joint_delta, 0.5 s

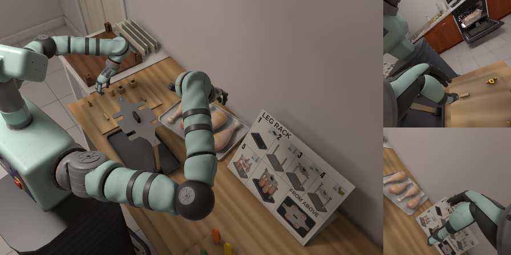R joints 73 94 -43 118 -122 95 -162, 436 -317 449, 0 0 -100, 100 0 0, 81, tips 13 -10 103, 18 89 104, 3 90 105. L joints 68 48 -72 73 159 -140 -74, 427 266 166, -4 16 -99, 98 17 -1, 27, tips 13 -19 105, 18 -59 105, 3 -59 106. Torso joints 353. Base. Camera -155 -769 1262, 47 43 -77, 67 -75 0

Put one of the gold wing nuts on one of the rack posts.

R504500501499501504497500 L485430454434241480151501t500499500i500500500m500500500 T498 B500500500
